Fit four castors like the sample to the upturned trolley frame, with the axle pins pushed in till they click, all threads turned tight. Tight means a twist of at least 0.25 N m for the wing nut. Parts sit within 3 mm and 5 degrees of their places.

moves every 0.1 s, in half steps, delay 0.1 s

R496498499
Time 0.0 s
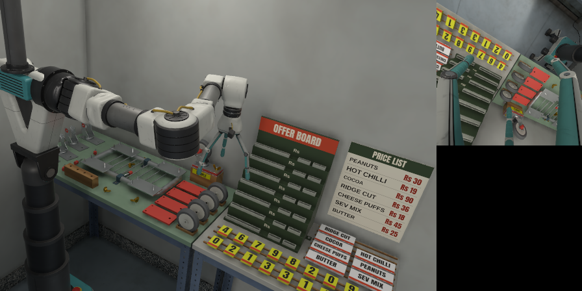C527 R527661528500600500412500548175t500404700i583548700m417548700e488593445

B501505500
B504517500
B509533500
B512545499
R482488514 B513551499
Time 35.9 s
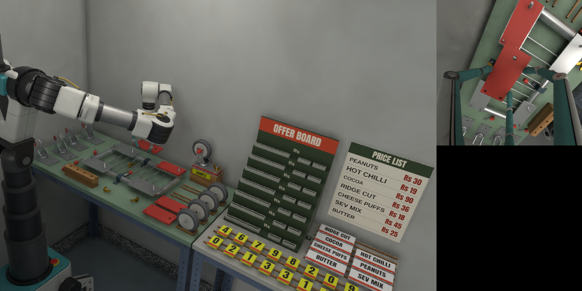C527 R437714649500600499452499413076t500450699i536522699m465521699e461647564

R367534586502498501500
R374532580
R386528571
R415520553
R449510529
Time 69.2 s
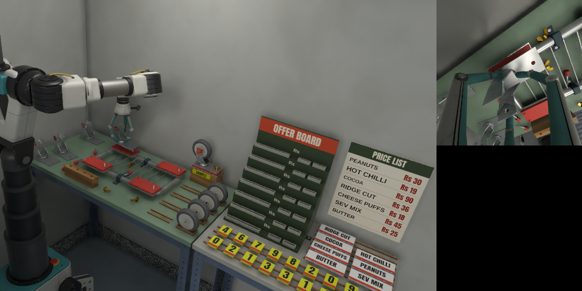C527 R403722676500600499498499400036t500476696i518513698m477515698e444619604

hold
hold
R496494499
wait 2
R497502508494498498500
R498508516488496496500
R498510516
R495506509
R497502500
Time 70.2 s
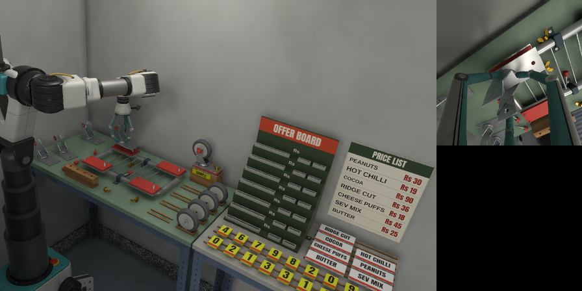C527 R403723678502600494499494400036t500476696i518513698m477515698e441620608

R498504496
R498512499
R498522499
R497526500t500534488i456476475m546468474
R496524499
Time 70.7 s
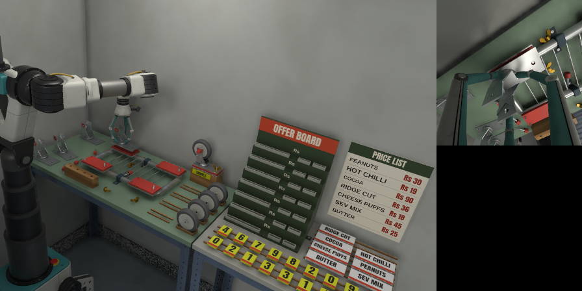C527 R403726678502600494499494400036t500476696i518513698m477515698e440622609

R496514499
R496506499
hold
hold
hold
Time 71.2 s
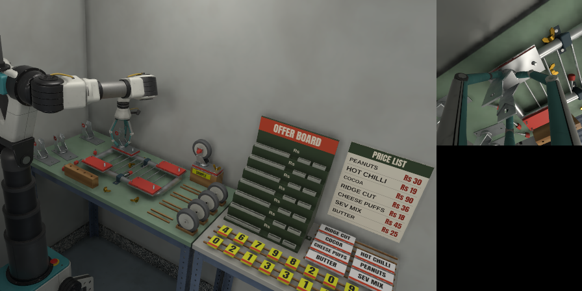C527 R403730678502600494500494400036t500476697i518513698m477515698e439624609

R496498499t500517495i476487490m525483490
Rt500501500i500500501m500500501
Rt500499500i501500500m499500500
R497498498t500499500i502501500m499500500
Rt500498500m499500500
Rt500498500i502501500m498500500
Rt500491501i509504501m493502500
Rt500489502i510504501m492502500
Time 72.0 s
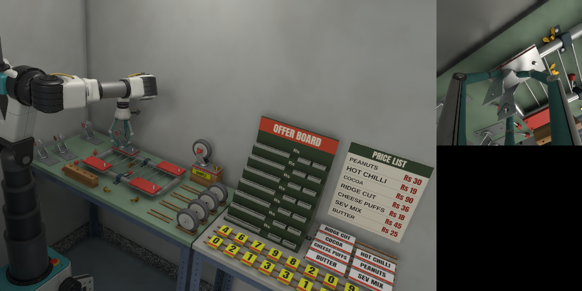C527 R403730678502600494500494400045t500471697i521515698m474517699e439624609

Rt500493502i508503501m495501500
Rt500499501m499500500
Ri502501500
hold
Ri501500500
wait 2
R497464500
R497428500
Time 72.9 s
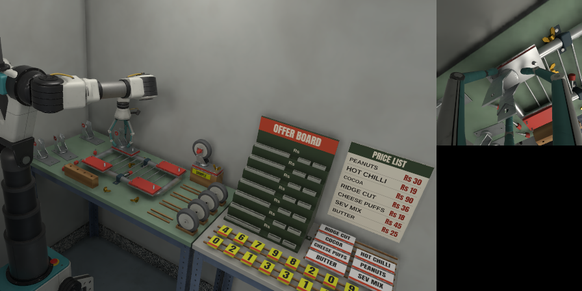C527 R403730678502600494500494400062t500463699i532519699m468519699e439624609

R497384500
R497358498
R501342498500494500500
R505344497500484500500t500502500i498499500m502499500e512416479
R525382494504450498500t500504500i496498500m504498500e521436466
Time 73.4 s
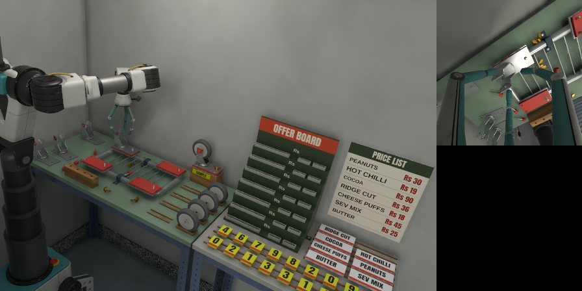C527 R403708678502600494500494400062t500463699i532519699m468519699e442612606

R544430489507414498500t500504500m504498500
R561488484509388495500t500501500i498499500m502499500
R568526485511378493500t500506499i493496499m507496499
R568552485509374489500t500501500i499499500m501499500
R567560486508374486500t500505499i494497499m506496499
